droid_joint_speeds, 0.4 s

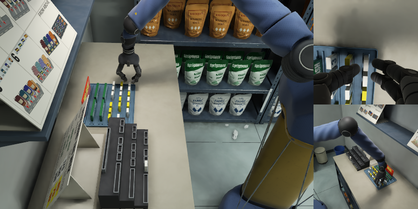R joints 45 130 -116 93 -26 24 -49, -133 -989 82, 0 -1 -100, -34 94 0, 22, tips 0 -23 176, 15 22 178, -15 22 178. Torso joints 813. Base. Camera 947 -506 1037, -69 -20 -70, -32 95 5

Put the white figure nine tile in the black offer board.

[0.05, -0.06, -0.06, -0.03, 0.03, -0.03, 0.01, 0.86, 0.000, 0.000, 0.000, 0.000, 0.000, 0.000, 0.000, 0.000, 0.000, 0.000, 0.000, 0.000, 0.000]
